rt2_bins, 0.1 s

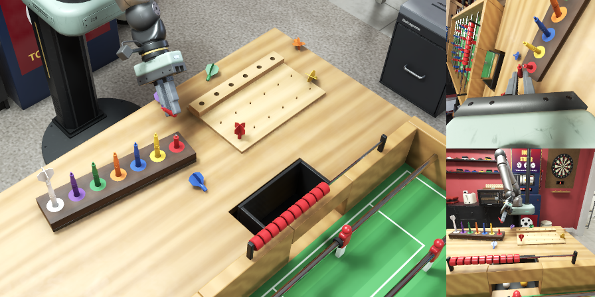R 587 -116 114, 71 -25 -66, -69 -39 -60, 11. Base. Camera 1377 -716 1130, -47 45 -76, 68 73 1

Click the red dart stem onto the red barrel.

0 132 126 128 102 136 144 254 128 128 128
